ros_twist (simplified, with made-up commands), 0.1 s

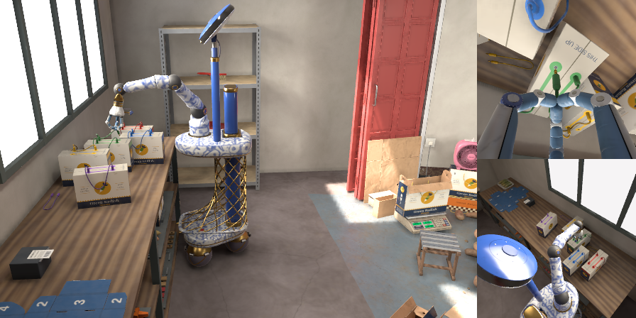R 570 293 261, 21 13 -97, -1 99 13, 1, tips 0 -8 133, 8 5 134, -7 4 131. Base. Camera -55 2855 1039, -5 -93 -36, -100 6 -1

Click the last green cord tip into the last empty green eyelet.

twist: {linear: {x: 0.008, y: 0.004, z: -0.060}, angular: {x: 0.00, y: 0.00, z: 0.00}}
gripper: {position: 0.000}
thumb: {thumb_x: 0.000, thumb_y: 0.000, thumb_z: 0.000}
index: {index_x: 0.000, index_y: 0.000, index_z: 0.000}
middle: {middle_x: 0.000, middle_y: 0.000, middle_z: 0.000}
cmd_vel: {linear: {x: 0.000, y: 0.000}, angular: {z: 0.00}}
